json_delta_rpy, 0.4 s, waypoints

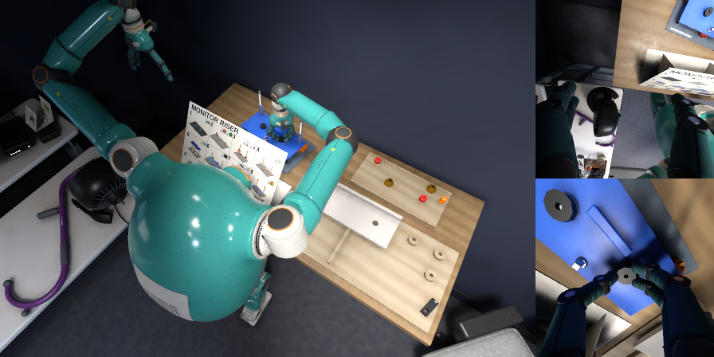R 501 10 909, 0 0 -100, 60 -80 1, 17, tips 0 -17 144, 12 17 146, -12 17 145. L 332 410 1216, -1 -1 -100, 0 -100 1, 126, tips 0 75 145, 12 -74 147, -12 -74 147. Base. Camera -220 -358 1876, 46 28 -84, 48 -88 -3

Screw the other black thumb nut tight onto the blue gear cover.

{"right": {"position": {"x": 0.8, "y": 0.2, "z": 0.2}, "rotation": {"roll": 0.5, "pitch": -0.1, "yaw": -51.8}, "grip": 0.02, "thumb": {"thumb_x": 0.0, "thumb_y": 18.6, "thumb_z": -7.7}, "index": {"index_x": 0.0, "index_y": -15.3, "index_z": -4.9}, "middle": {"middle_x": 0.0, "middle_y": -14.2, "middle_z": -4.6}}, "left": {"position": {"x": -0.2, "y": -0.3, "z": 0.1}}}
